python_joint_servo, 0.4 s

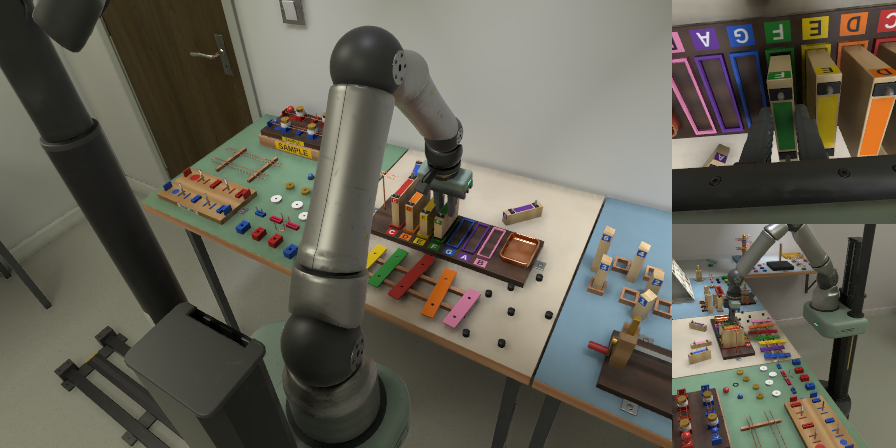R joints -11 33 -7 106 6 33 1, 570 42 92, 14 0 -99, 2 100 0, 19. Torso joints 509. Base. Camera -235 -284 810, 59 48 -65, 55 -83 -12
arm.servo_j([-0.184, 0.570, -0.129, 1.858, 0.108, 0.581, 0.013])
arm.gripper.move(0.019)
torso.move(0.509)
base.move(0.000, 0.000, 0.000)

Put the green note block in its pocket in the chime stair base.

arm.servo_j([-0.188, 0.583, -0.131, 1.866, 0.105, 0.554, 0.017])
arm.gripper.move(0.011)
